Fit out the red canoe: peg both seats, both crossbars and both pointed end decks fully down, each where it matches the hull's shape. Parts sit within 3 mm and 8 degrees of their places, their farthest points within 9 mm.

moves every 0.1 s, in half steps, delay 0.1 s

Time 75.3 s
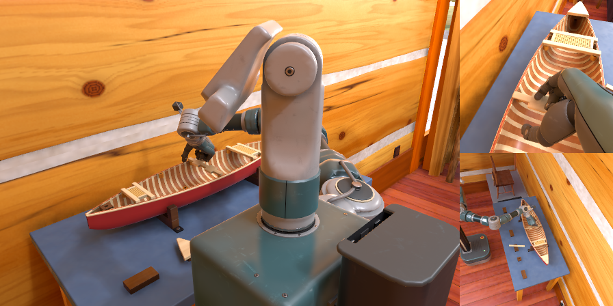C524 R462630533452582532573517566028t515517624i515576625m507543574r490540566l479539560e540575461

R499518496
R499524496
R499530496
R498538497
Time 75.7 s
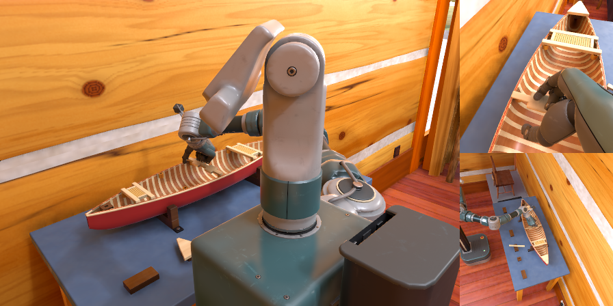C524 R463630533452581533573516566027t515517624i517574625m507543574r490540566l479539560e540576461

R495544496i498504501
R494544495
R494540495i497507502
R493522497i495508502
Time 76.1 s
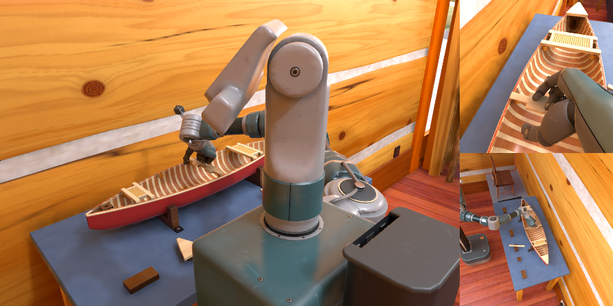C524 R464631533452581535573515566026t515517624i518572624m507543574r490540566l479539560e540577461

R493502497i494509502
R493476497i495509501
R498458497494500502500i496508500
R501458494i499503500
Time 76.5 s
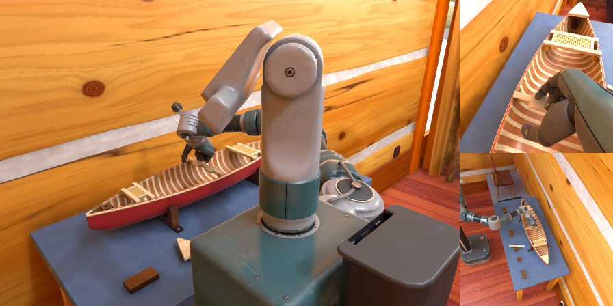C524 R462627533453582532573517566030t515517624i513581626m507543574r490540566l479539560e540575461

Ri502497500
Ri502495500
hold
R502498496t500502500i501496499
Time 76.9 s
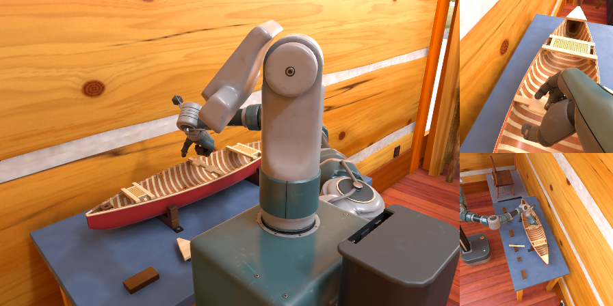C524 R463624532452582531573517566029t515517624i515577626m507543574r490540566l479539560e541574461

R524494486502502499500t500504500i500493499
R549490473503506498500t500504500i500494500
R576492462503510498500t500504500
R590500454504512495500t500504500i500498500e580492493
